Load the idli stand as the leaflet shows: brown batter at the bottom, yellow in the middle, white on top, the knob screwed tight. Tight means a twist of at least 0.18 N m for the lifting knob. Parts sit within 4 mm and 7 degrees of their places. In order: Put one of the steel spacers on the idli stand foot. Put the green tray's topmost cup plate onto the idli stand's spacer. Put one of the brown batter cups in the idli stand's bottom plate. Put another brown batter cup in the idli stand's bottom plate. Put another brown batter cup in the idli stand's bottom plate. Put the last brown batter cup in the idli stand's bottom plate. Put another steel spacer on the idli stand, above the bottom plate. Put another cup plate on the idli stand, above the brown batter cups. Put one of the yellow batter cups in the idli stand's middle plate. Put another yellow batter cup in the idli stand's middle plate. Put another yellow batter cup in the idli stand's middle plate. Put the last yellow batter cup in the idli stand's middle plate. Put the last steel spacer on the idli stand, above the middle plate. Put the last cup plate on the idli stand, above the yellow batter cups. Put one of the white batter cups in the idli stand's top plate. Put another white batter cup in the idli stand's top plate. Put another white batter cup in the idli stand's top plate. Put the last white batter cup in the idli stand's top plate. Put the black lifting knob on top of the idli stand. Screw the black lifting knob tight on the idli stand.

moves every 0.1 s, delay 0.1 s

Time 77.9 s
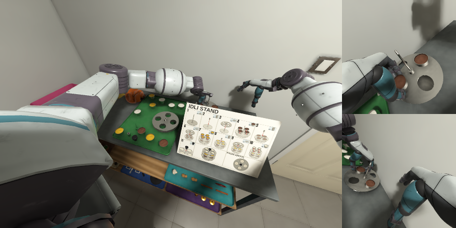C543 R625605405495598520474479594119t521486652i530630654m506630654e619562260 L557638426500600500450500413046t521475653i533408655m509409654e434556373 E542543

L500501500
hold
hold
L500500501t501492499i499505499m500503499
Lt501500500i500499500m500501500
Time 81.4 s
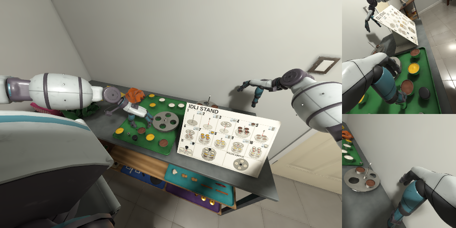C543 R625605405495598520474479594119t521486652i530630654m506630654e619562260 L452632368500600500401500490066t521485653i534399655m509399654e344530309 E542543

L496510498
hold
hold
hold
hold
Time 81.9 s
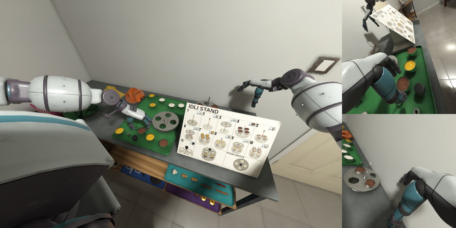C543 R625605405495598520474479594119t521486652i530630654m506630654e619562260 L450635367500600500400500490066t521485653i534399655m509399654e343529308 E542543

hold
hold
L502508499
L503515499
L502518499
L501514500
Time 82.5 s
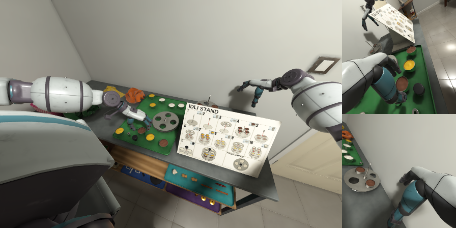C543 R625605405495598520474479594119t521486652i530630654m506630654e619562260 L451638366500600500400500490066t521485653i534399655m509399654e344530310 E542543

L500508500
L499503500
hold
hold
hold
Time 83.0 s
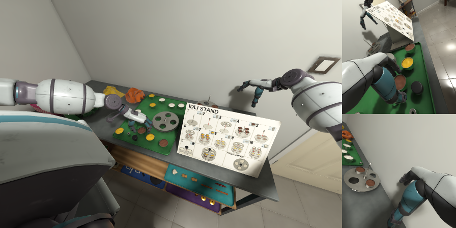C543 R625605405495598520474479594119t521486652i530630654m506630654e619562260 L451642366500600499400500490066t521485653i534399655m509399654e345530312 E542543

hold
Lt500495500i500503500m500503500
Lt500492500i500507500m500507500
Lt500489500i500510500m500510500
Lt500496500i500506500m500506500
Lt500496500i500502500m500501500
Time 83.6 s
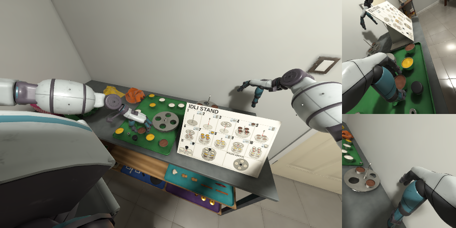C543 R625605405495598520474479594119t521486652i530630654m506630654e619562260 L451642366500600500400500490050t521477653i534406655m509407654e345530312 E542543

Lt501490499i499504499m500503499
Lt501483497i499507498m500506498
Li499508498m500507498
L501495500t501483497i499510499m500509498
L503486501
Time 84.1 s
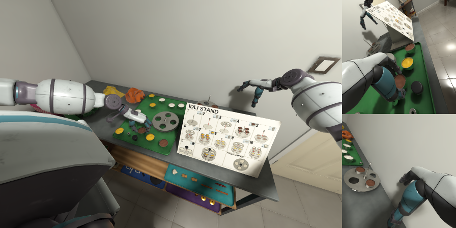C543 R625605405495598520474479594119t521486652i530630654m506630654e619562260 L451642366500600500400500490046t521474653i533407654m509408654e345530311 E542543

L510479506e499501499
L520477512e504504509
L531480518500501500500e512506523
L540483524e519509533
L546487528500501500500
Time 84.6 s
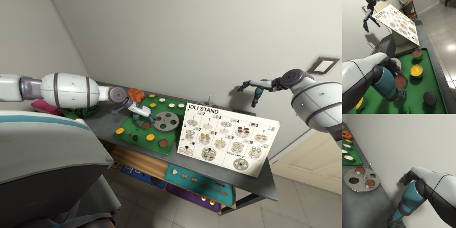C543 R626605405495598520474479594119t521486652i530630654m506630654e619562261 L460633372500600500400500491046t521475653i533407655m509409654e347532315 E542543

L549487530
L549486529501501500500
L549486528
L548487529500501500500
L549487530
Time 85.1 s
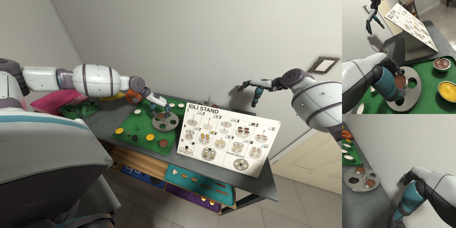C543 R625605405495598520474479594119t521486652i530630654m506630654e619562260 L484626386499600500400499492046t521475653i533407655m509409654e361536335 E542543

L549488529501501500500
L549487529501501499500
L548487529501501499500e540504531
L548486529501501500500e544502531
L548486529501501500500e545501529
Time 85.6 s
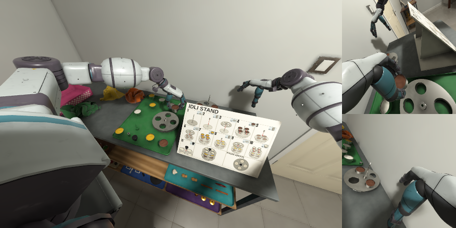C543 R625605405495598520474479594119t521486652i530630654m506630654e619562260 L509620401500600499400500494046t521475653i533407655m509409654e381542353 E542543

L548488529501501500500e546503527
L549487530501501500500e548502525
L549486529501501500500e550502523
L549486529501501500500e550501520
L548488529501501499500e551501518
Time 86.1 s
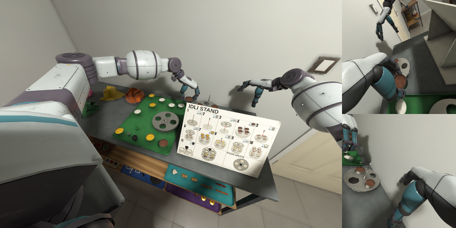C543 R625605405495598520474479594119t521486652i530630654m506630654e619562260 L533613415499600499400499496046t521475653i533407655m509409654e405542366 E542543

L548487529e554501517
L548487529501501500500e555500514
L549487529501501500500e558499511
L549488529e561499509
L546496528e561502506
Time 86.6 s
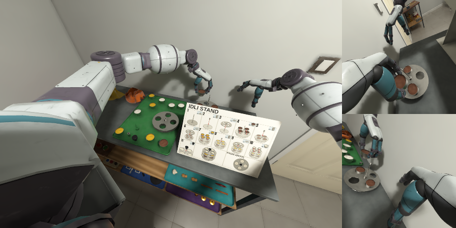C543 R625605405495598520474479594119t521486652i530630654m506630654e619562260 L557607430500600499400500498046t521475653i533407655m509409654e433543374 E542543

L542512526501501500500e559510502
L531529520e547516499
L517542511e528520497
L504544505
L498540501
